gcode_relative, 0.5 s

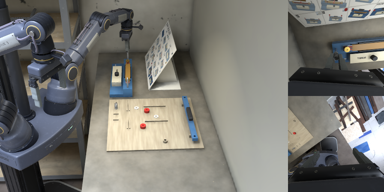R 380 -230 521, 0 0 -100, 0 -100 0, 110. L 67 816 144, 1 0 -100, 31 -95 0, 16. Base. Camera 1055 -919 1138, -37 74 -56, 89 45 0

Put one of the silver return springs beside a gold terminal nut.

T2 G91 G1 X0.4 Y-0.6 Z-13.1 A0.0 B0.0 C0.0 S8.9
